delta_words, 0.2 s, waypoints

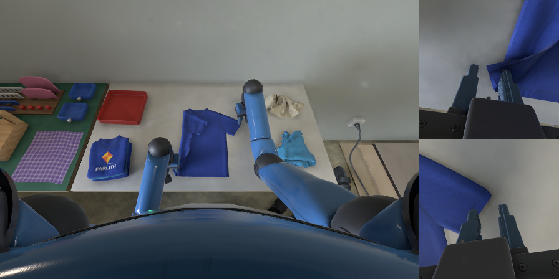R 172 736 499, 0 100 0, 98 0 20, 28. L -171 761 252, 0 100 0, 100 0 0, 31. Base. Camera 784, 0 88 47, 100 0 0

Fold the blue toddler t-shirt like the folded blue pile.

L down 7 B500500500
